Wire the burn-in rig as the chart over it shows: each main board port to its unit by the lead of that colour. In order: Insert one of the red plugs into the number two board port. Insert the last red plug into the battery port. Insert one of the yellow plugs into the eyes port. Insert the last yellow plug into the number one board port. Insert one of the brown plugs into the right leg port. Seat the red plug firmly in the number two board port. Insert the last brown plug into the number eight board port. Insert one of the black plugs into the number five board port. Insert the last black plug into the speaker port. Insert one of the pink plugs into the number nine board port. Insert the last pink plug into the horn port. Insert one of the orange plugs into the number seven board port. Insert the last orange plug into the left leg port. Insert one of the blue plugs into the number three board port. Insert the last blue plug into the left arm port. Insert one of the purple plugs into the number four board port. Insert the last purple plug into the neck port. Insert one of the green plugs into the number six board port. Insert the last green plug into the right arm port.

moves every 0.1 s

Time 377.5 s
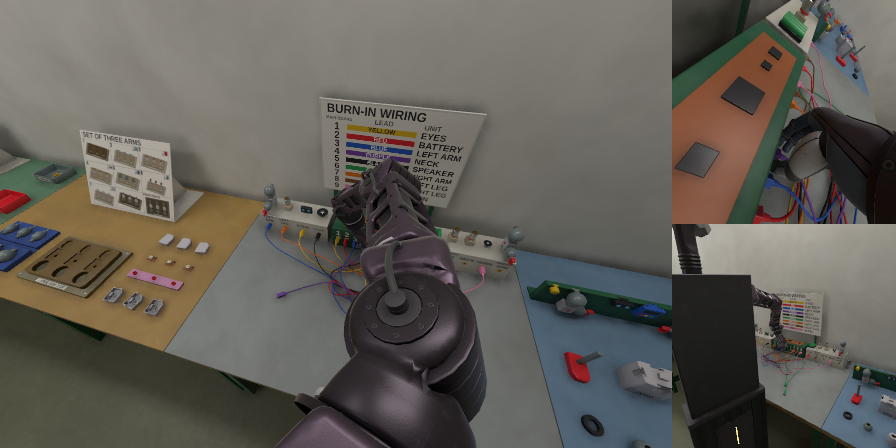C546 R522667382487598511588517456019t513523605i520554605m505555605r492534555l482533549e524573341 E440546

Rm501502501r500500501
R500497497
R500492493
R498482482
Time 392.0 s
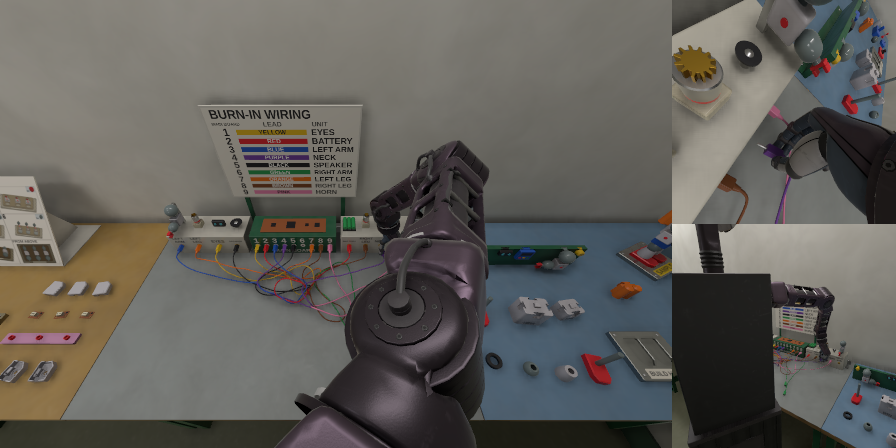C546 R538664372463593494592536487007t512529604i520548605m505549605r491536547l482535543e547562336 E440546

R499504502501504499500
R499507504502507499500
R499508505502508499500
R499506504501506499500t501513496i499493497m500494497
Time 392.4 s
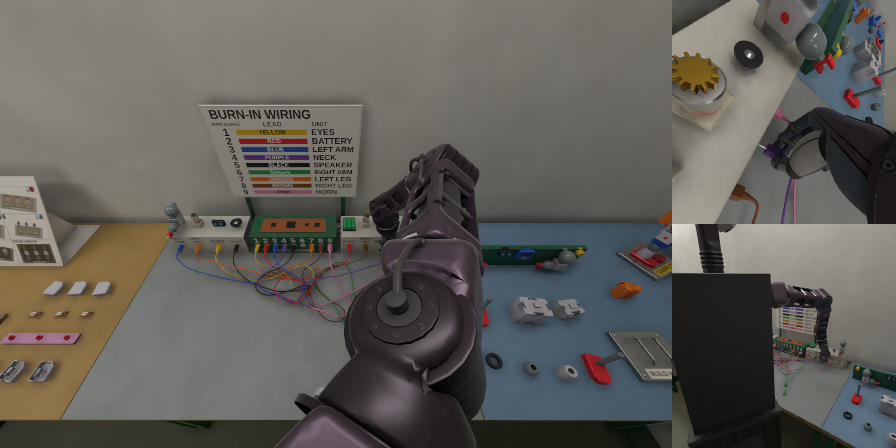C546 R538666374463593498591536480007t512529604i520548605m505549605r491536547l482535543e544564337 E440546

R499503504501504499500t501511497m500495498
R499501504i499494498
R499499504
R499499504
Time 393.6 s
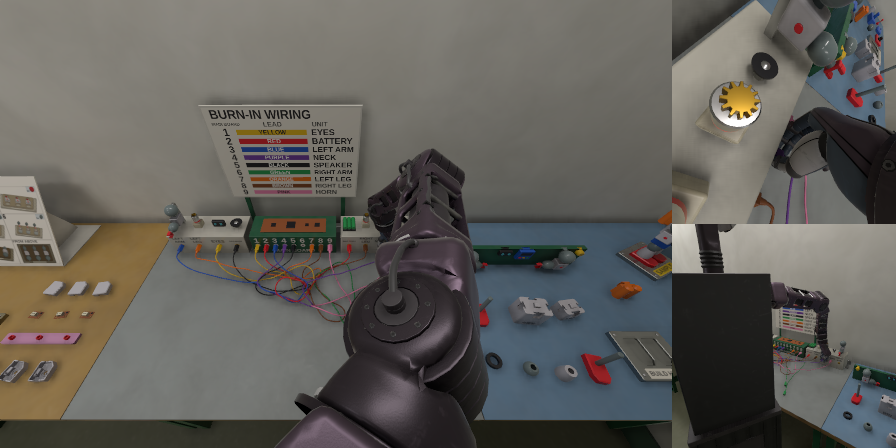C546 R538667378464593500591535478006t511530604i520548605m505549605r491536547l482535543e540567338 E440546

hold
Rt504525488i497486493m499487493r500500501
R500499498t506536479i496480490m499482490
R500499499t507536478m499482489
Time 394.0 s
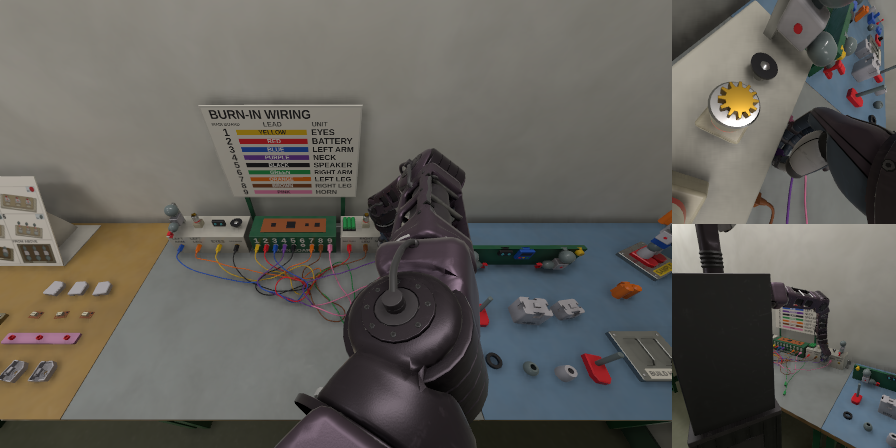C546 R538667378464593500591535478005t511531604i519548605m505548604r491536547l482535543e540567338 E440546

R499499501t506534481i496481491m499482490r500501499
R499499503t505527487i498485493m500487493
R498499505t506528486i497484493m500486492
R497499507t507532483i495483492m500484491
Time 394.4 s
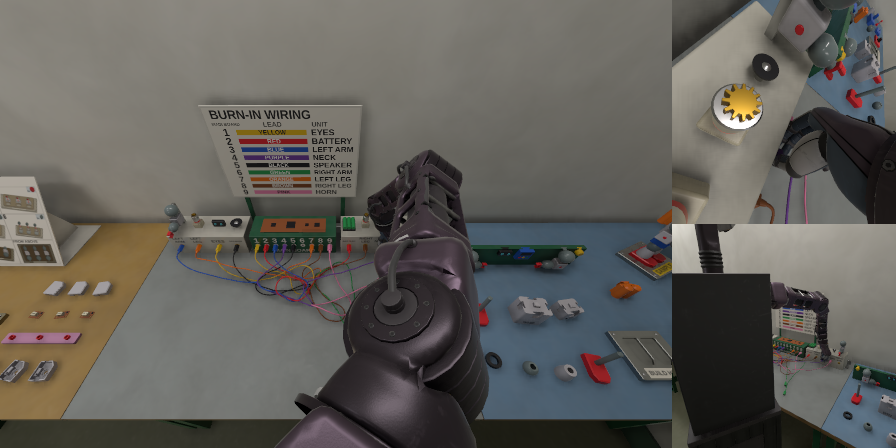C546 R538667379464593499591535478005t512531604i522547605m506548605r491537547l482535543e539568339 E440546

R495499510t507535479i494481490m498482489
R495499510t507536478i494480489m498481489
R495498509i496479489m500480488
R497497507
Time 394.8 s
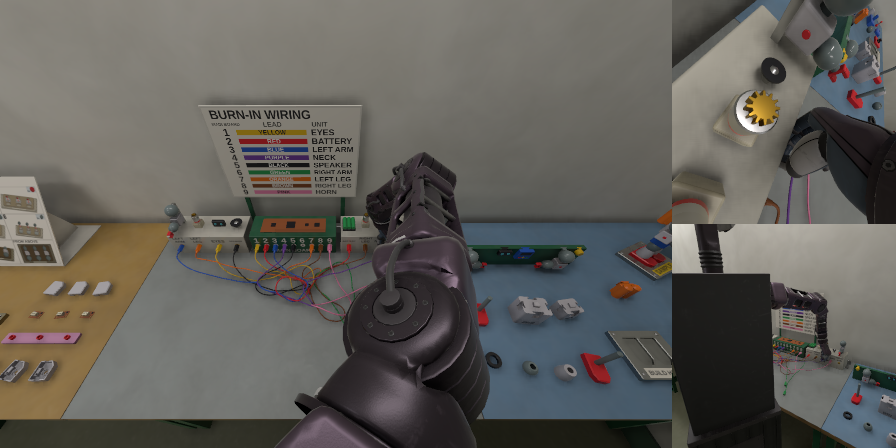C546 R537667381464593499591535478004t511532603i519549605m504549605r491537547l482535543e537569339 E440546

R498496507
R499497507t508535478i496480490m500481489
R499499507
R499500507
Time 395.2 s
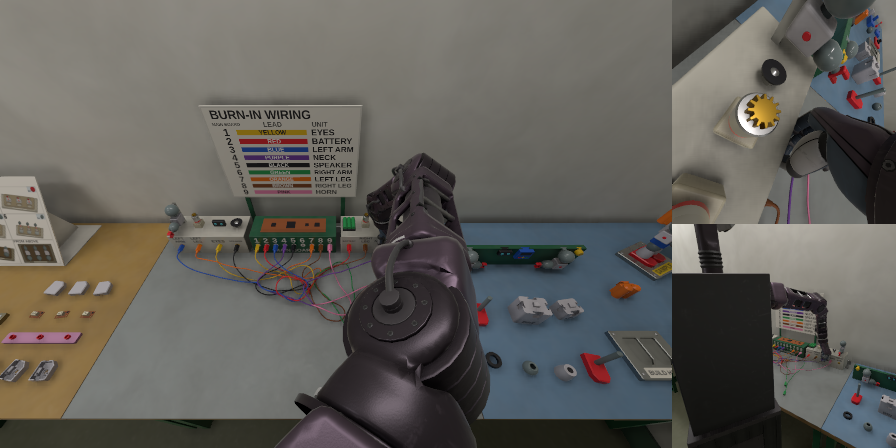C546 R538667381464593498591535478004t510532603i520548605m504549605r491537547l482535543e537569340 E440546

hold
hold
R500499503
R500499499
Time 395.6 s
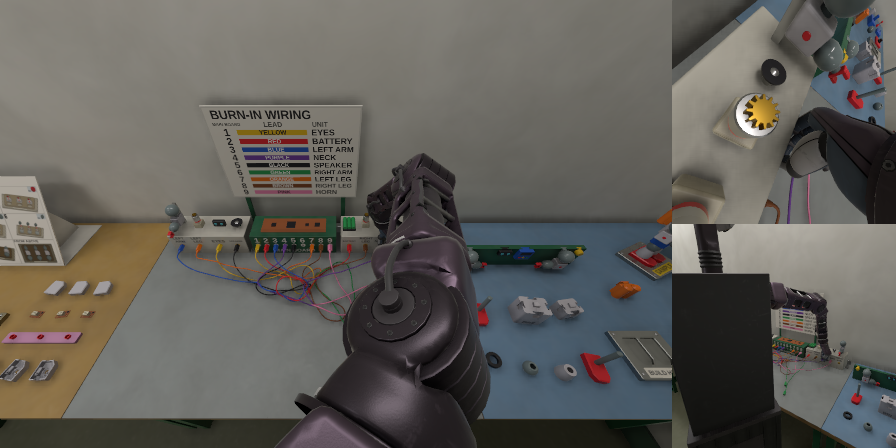C546 R538667381464593499591535478004t510532603i521548605m504549605r491537547l482535543e537570339 E440546

R501499497
R500499495
Rt508537477i495479490m500480489
R500499496
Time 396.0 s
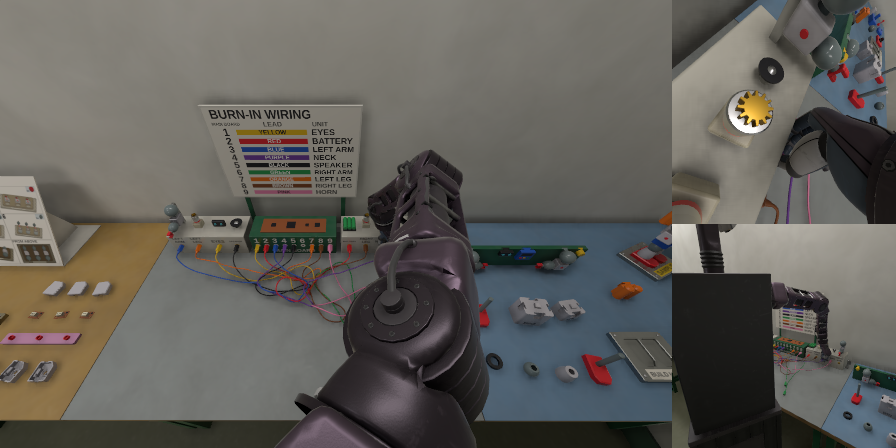C546 R538667379464593500591535478004t511531604i520548605m505548605r491537547l482535543e539568338 E440546

hold
hold
Rt507535480i496481491m499482490r500499501
Rt504519491i498492496m500493495r500498502l500500502
Rt502498499i500504499m500505499r500499504l501498506
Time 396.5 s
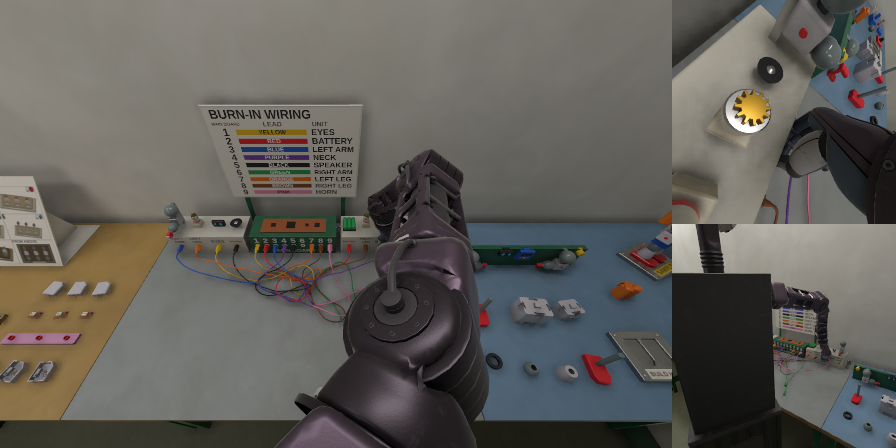C546 R538667379464593500591535478006t512530604i520549605m505549605r491535548l482535544e539568338 E440546

Rt501491501i500509500m500509500r500499505l500499504
Rt500490501i500509500m500509501
Rt500491501l500500501
Rt500497500i500502500m500502500r500500502l500500501
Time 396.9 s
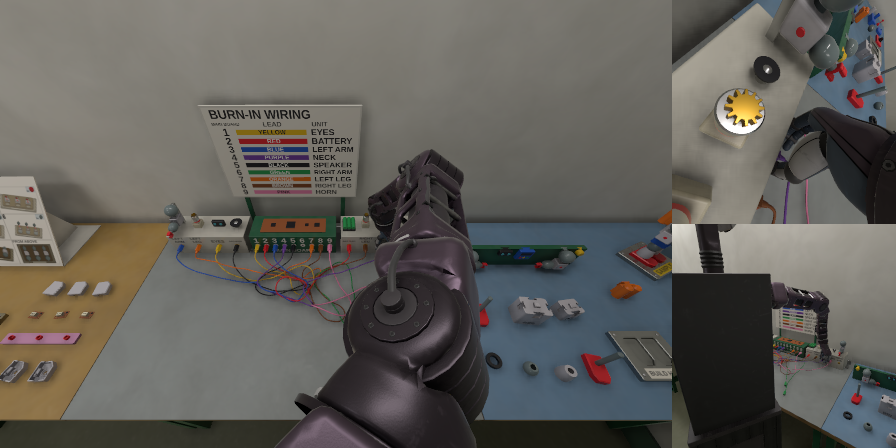C546 R538667379464593500591535478025t513520605i520558605m505558605r492534553l482533548e539568338 E440546

Rl500500501
R500497498t500501500i500499500m500499500r500500502l500500501
R501494496t500501500
R503487488l501500501
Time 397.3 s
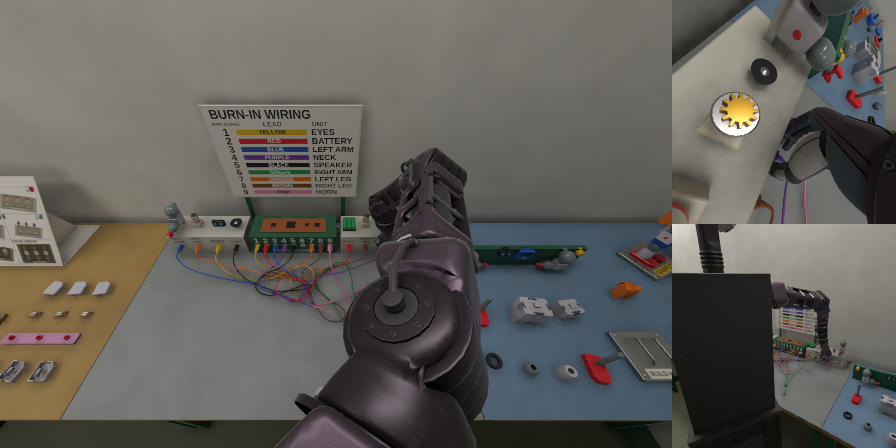C546 R538666378464593500591535478024t513521605i520557605m505557605r492534555l481533549e540567338 E440546

R505478476r500499501
R507471466
R506471458l500499501
R503476458
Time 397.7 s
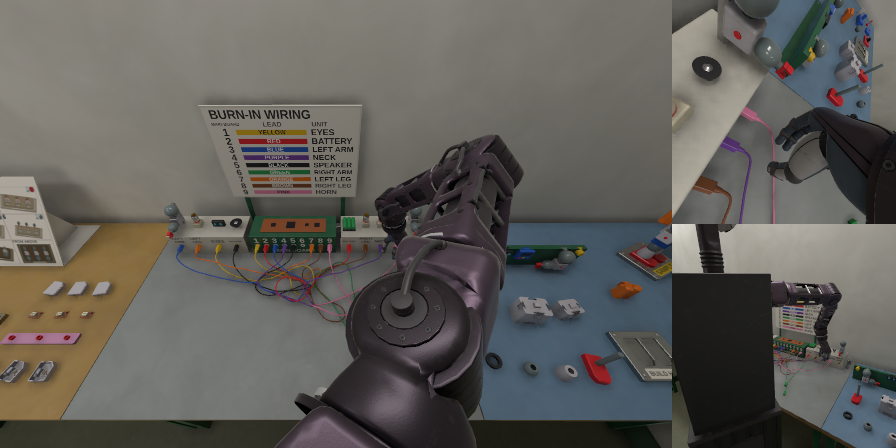C546 R541656365464593501591535478023t513521604i520557605m505557605r492533556l482533550e555558331 E440546

R500482462
R499488473
R499494486
hold
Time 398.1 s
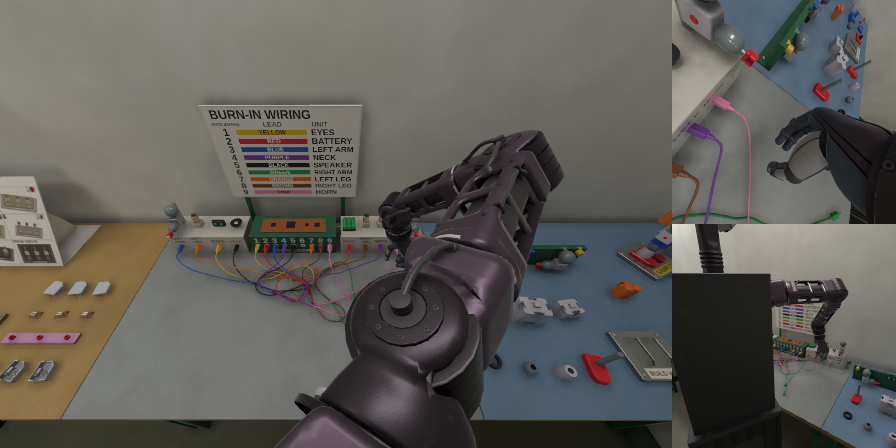C546 R541652356464593500591535478023t513521604i520557605m505557605r492533556l482532550e563553326 E440546

hold
hold
hold
hold
B502502494
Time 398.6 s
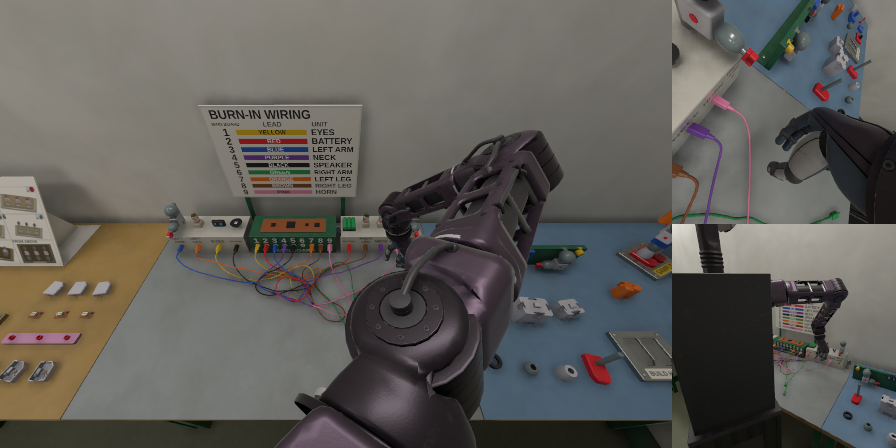C546 R541652356464593500591535478023t513521604i520557605m505557605r492533556l482532550e563553326 E440546

B506504484
B511507472
B516510460
B520513450
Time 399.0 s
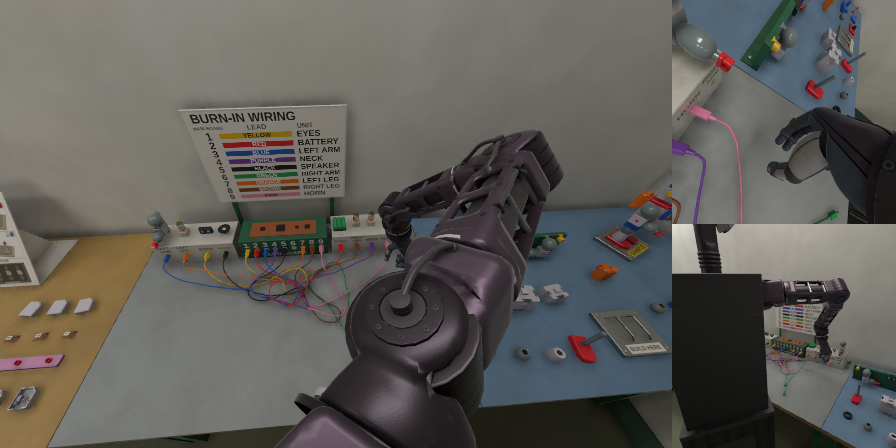C546 R541652356464593500591535478023t513521604i520557605m505557605r492533556l482532550e562553327 E440546

B524516441
B527517434
B530518427
B531519423
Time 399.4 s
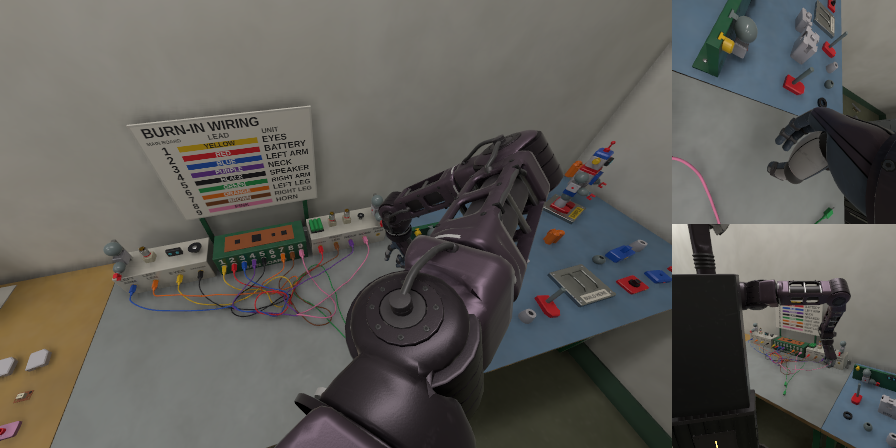C546 R541652356464593500591535478023t513521604i520557605m505557605r492533556l482532550e562553328 E440546

B533520419
B533520419
B533520420
B531519422
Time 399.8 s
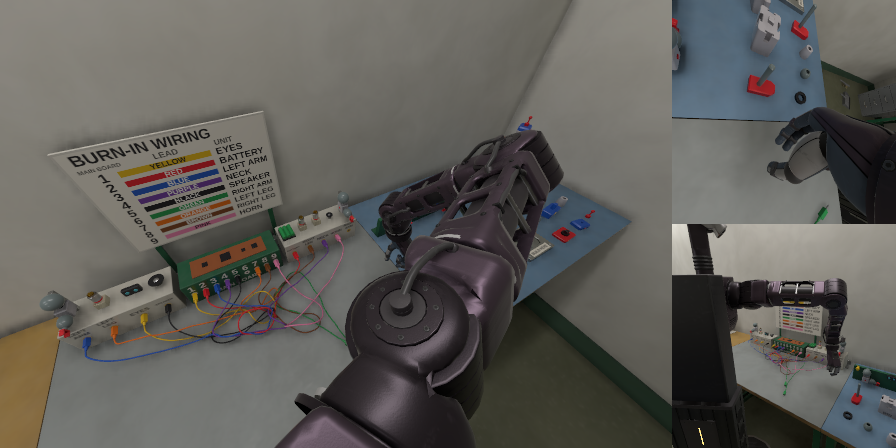C546 R541652356464593500591535478023t513521604i520557605m505557605r492533556l482532550e562553327 E440546

B529518428
B527517433
B524515441
B520512450
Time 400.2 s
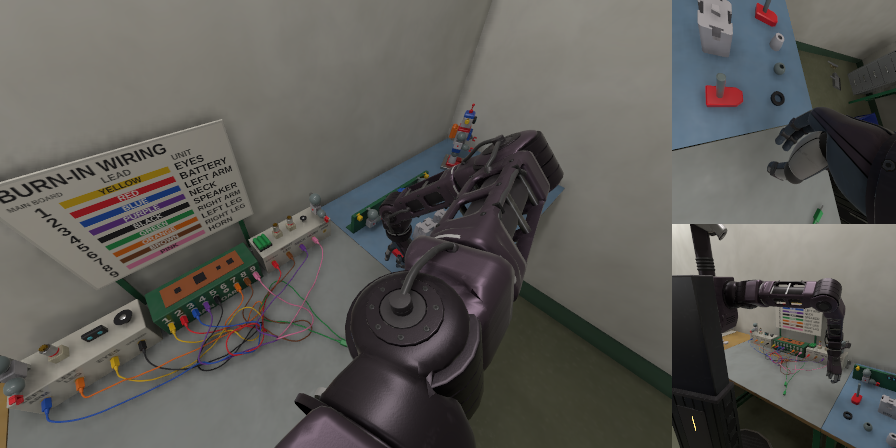C546 R541652356464593500591535478023t513521604i520557605m505557605r492533556l482532550e564553326 E440546

B516510460
B511508472
B506505484
hold
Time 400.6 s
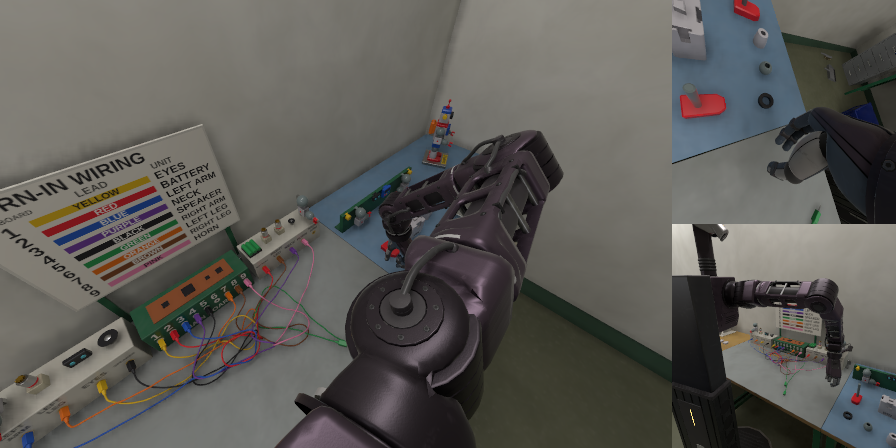C546 R541652356464593500591535478023t513521604i520557605m505557605r492533556l482532550e564553326 E440546

hold
hold
hold
hold
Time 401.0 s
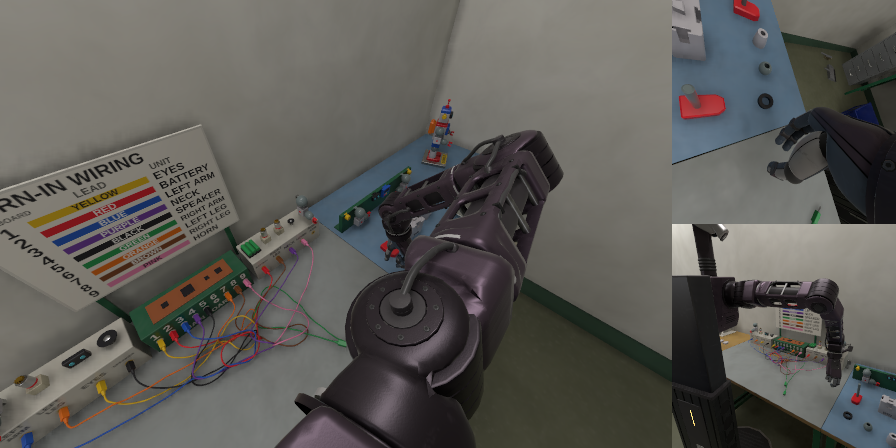C546 R541652356464593500591535478023t513521604i520557605m505557605r492533556l482532550e563553326 E440546

E505500
E526500
E557500
E588500
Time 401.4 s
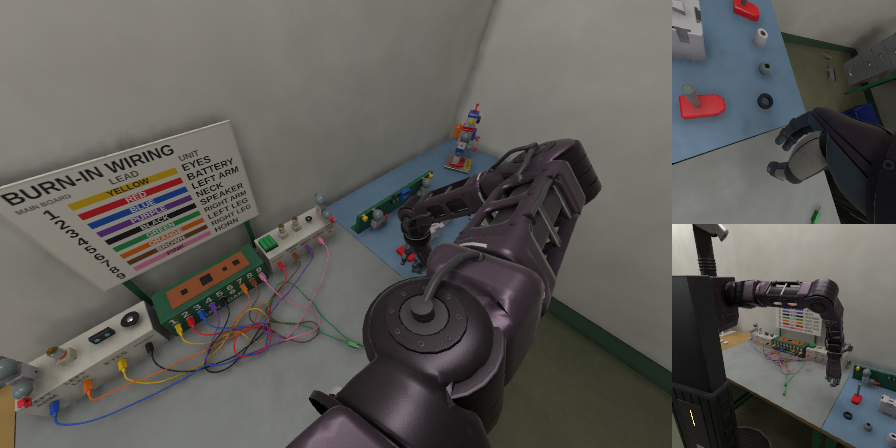C546 R552652352464593503589535470023t513521604i520557605m505557605r492533556l482532550e571553320 E445546

E603500
E598500
E572500
hold
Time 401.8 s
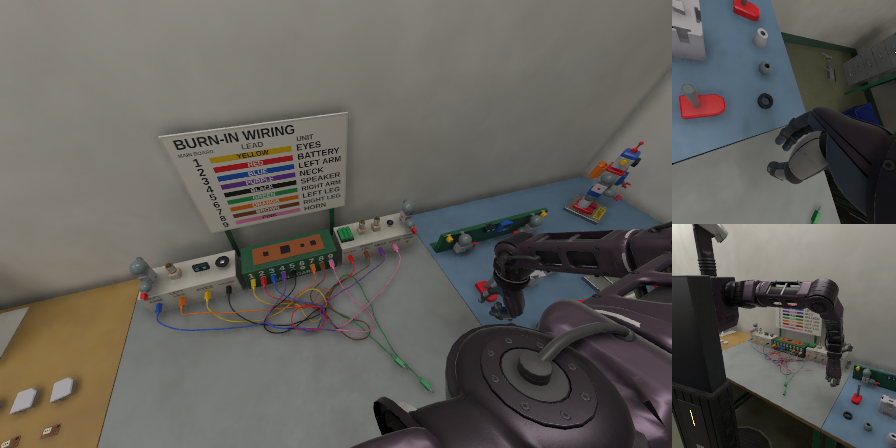C546 R598652319468593518568535436023t513521604i520557605m505557605r492533556l482532550e602553281 E470546

hold
hold
hold
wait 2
R498500499500501500500
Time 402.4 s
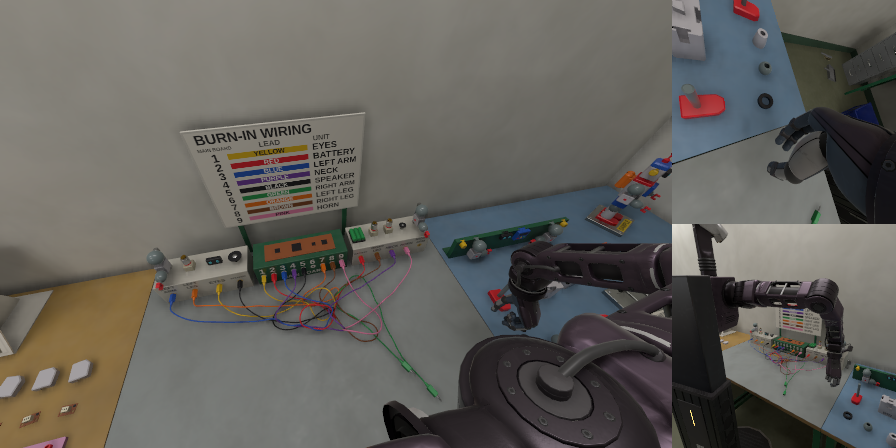C546 R601652315469593519566535434023t513521604i520557605m505557605r492533556l482532550e604553277 E472546

R492500496499508498500
R484500491499516496500
R476499487498525495500
R472499485496530494500
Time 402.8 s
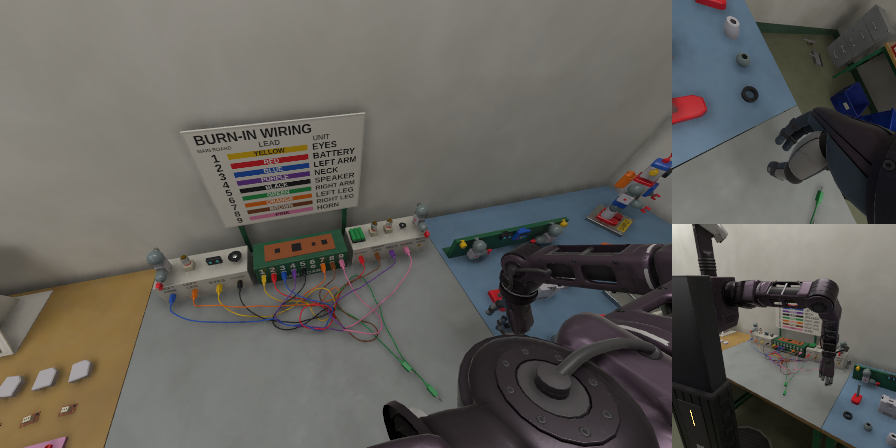C546 R595652312479595523550531419023t513521604i520557605m505557605r492533556l482532550e604553278 E472546

R469500484495532494500
R469500484495532495500
R469500484494533496500
R470500484494533496500
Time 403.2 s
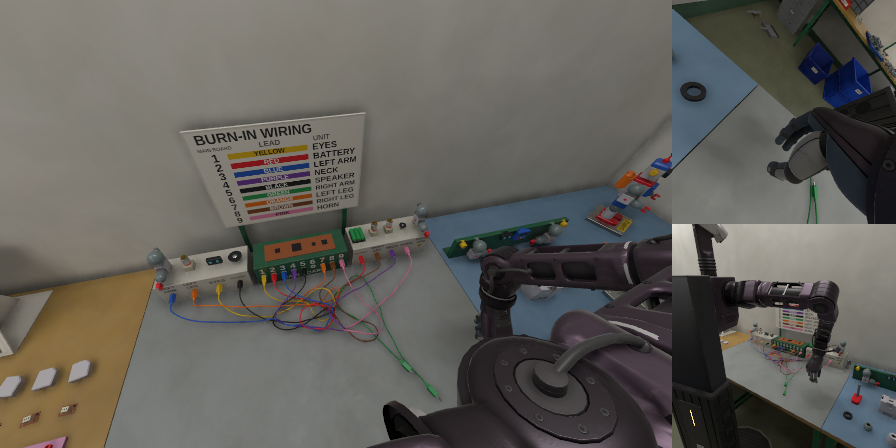C546 R585652306494597523517523404023t513521604i520557605m505557605r492533556l482532550e602554281 E472546

R470500484493532496500
R470499484493532497500
R470499485493533498500
R470500485493532499500
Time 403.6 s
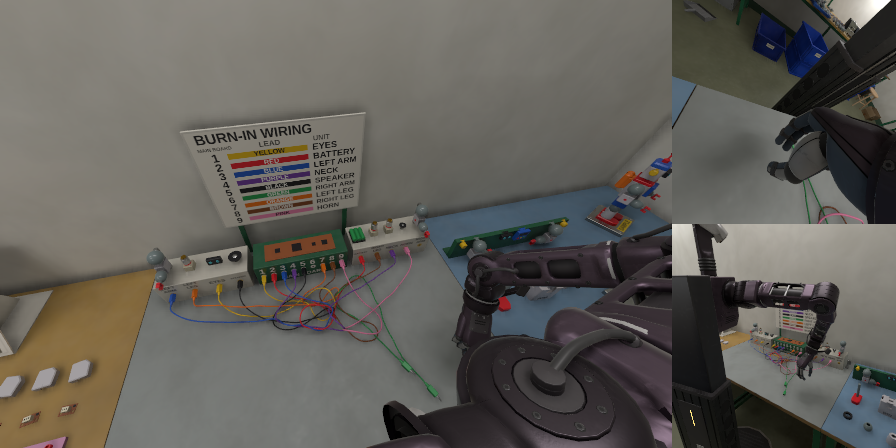C546 R573652299508599512470514406023t513521604i520557605m505557605r492533556l482532550e601556284 E472546

R470501484492532500500
R468503483492532500500
R465506481492532501500
R464510480493530502500
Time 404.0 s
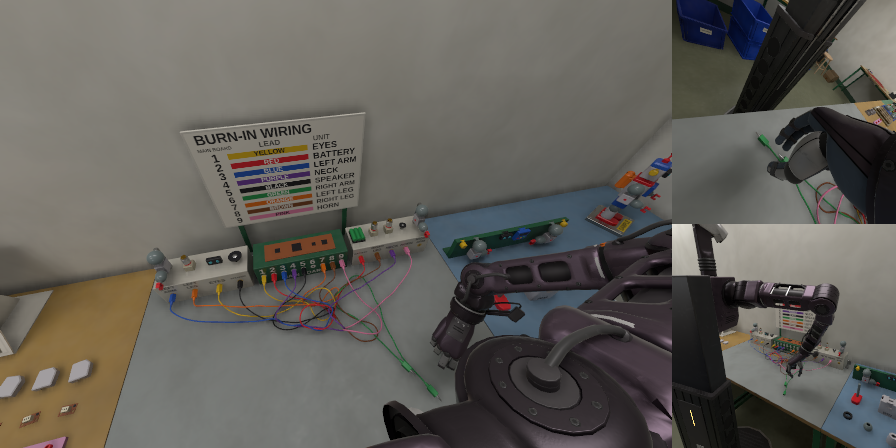C546 R560654292509600498433505426023t513521604i520557605m505557605r492533556l482532550e600557286 E472546

R469517482495525502500
R477523487497518502500
R486518493498510501500
R494508497
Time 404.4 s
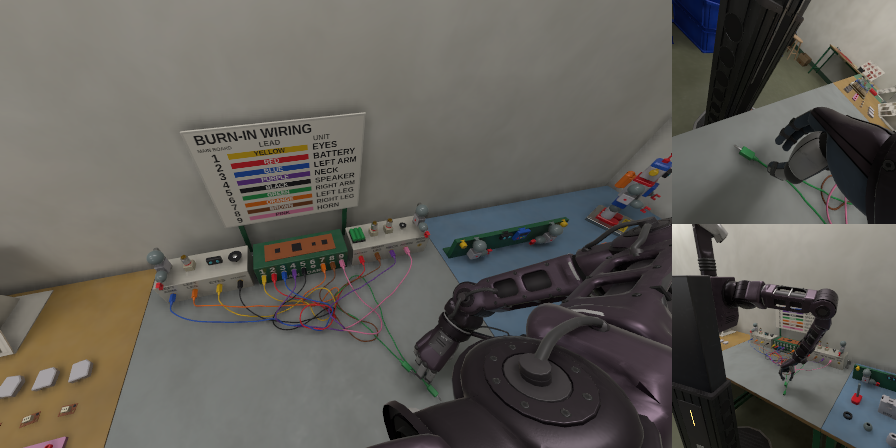C546 R553661288507599491419500442023t513521604i520557605m505557605r492533556l482532550e597561291 E472546

hold
hold
hold
R502509494t500499500i500502500m500502500
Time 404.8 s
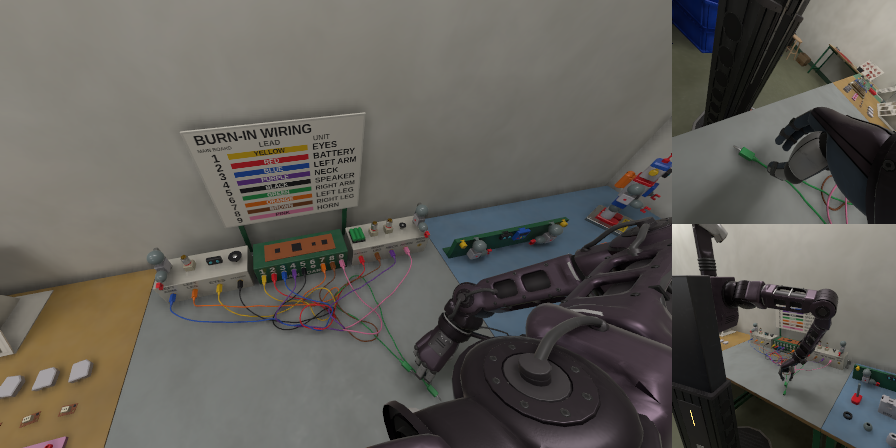C546 R552661287506599491419500442023t513521604i520557605m505557605r492533556l482532550e597561292 E472546

R504519488501499500500
R506532485501498500500
R505537487
R503532491
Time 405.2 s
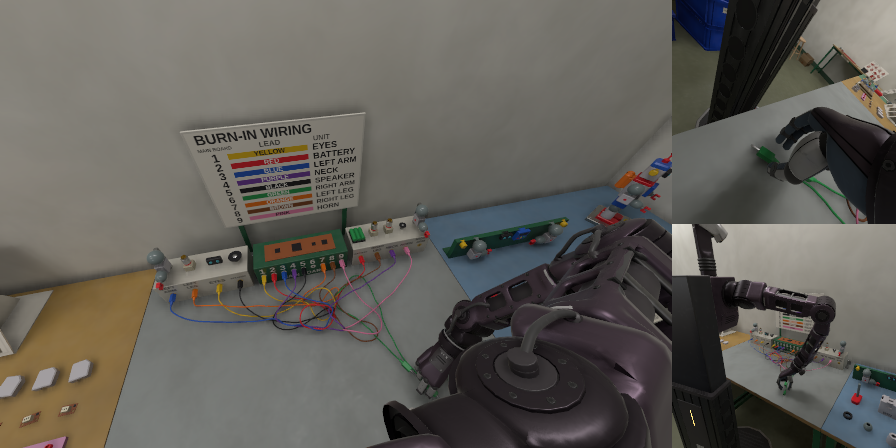C546 R555673282506599492420500441026t513520605i520559605m505559605r492533556l482532550e593567296 E472546

R500520496500500500500
R499509499
hold
hold
